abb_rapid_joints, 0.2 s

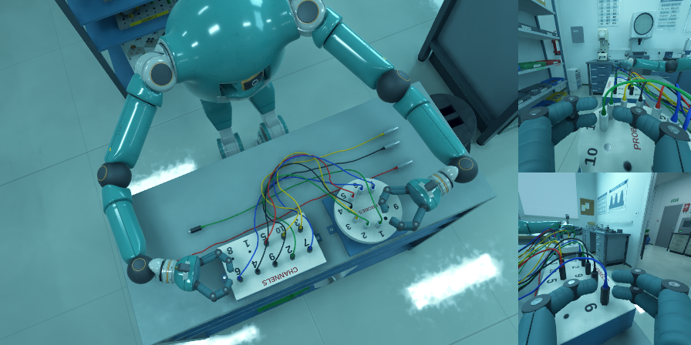R joints 70 61 -19 66 140 -58 8, 697 -241 103, 43 90 -9, 90 -43 10, 17, tips 0 -18 130, 12 17 130, -12 16 130. L joints 94 49 -30 35 140 -83 3, 713 175 128, 15 -98 -9, -99 -14 -5, 18, tips 0 18 129, 12 -17 131, -12 -17 130. Torso joints 333. Base. Camera 863 -158 1121, -37 8 -93, 37 93 -7
T_ROB_R: MoveAbsJ [70.2,61.4,-19.3,66.2,140.1,-58.2,8.1], vmax, fine, tool0;
T_ROB_R: g_MoveTo 17.0;
T_ROB_R: Set_thumb [0.0,-17.5,129.5];
T_ROB_R: Set_index [11.5,16.7,130.4];
T_ROB_R: Set_middle [-11.5,16.3,130.5];
T_ROB_L: MoveAbsJ [94.0,49.3,-30.0,34.9,139.7,-83.3,2.6], vmax, fine, tool0;
T_ROB_L: g_MoveTo 17.9;
T_ROB_L: Set_thumb [0.0,18.2,129.5];
T_ROB_L: Set_index [11.5,-16.6,130.9];
T_ROB_L: Set_middle [-11.5,-16.9,130.5];
Set_torso [333.4];
Set_base [0.0,0.0,0.0];

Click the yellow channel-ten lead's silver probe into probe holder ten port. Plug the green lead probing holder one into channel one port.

T_ROB_R: MoveAbsJ [70.5,67.6,-21.4,70.4,139.4,-58.8,11.8], vmax, fine, tool0;
T_ROB_R: g_MoveTo 16.8;
T_ROB_R: Set_thumb [0.0,-17.4,129.6];
T_ROB_R: Set_middle [-11.5,16.8,130.5];
T_ROB_L: MoveAbsJ [92.4,55.7,-30.9,43.8,138.3,-82.3,7.9], vmax, fine, tool0;
T_ROB_L: g_MoveTo 17.7;
T_ROB_L: Set_thumb [0.0,18.1,129.8];
T_ROB_L: Set_index [11.5,-16.5,131.0];
T_ROB_L: Set_middle [-11.5,-16.8,130.4];
Set_base [-0.2,0.1,0.0];
